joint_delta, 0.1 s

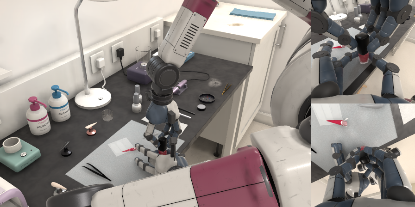R joints 133 -14 27 99 -31 -30 170, 490 -7 72, 0 0 -100, -43 -90 0, 20, tips 0 -16 144, 23 11 145, 0 22 147, -23 12 145. L joints 77 34 53 117 -43 53 16, 484 -4 27, 68 -66 -31, -72 -68 -13, 20, tips 0 21 144, 23 -78 145, 0 -17 146, -23 -77 145. Torso joints 181. Camera 141 570 638, 46 -71 -54, -84 -54 0

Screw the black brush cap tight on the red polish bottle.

R500500500499500500499503t500498500i500502500m500502500r500502500 L500500500500500501499485t500492498i500500500m500520491r500500500
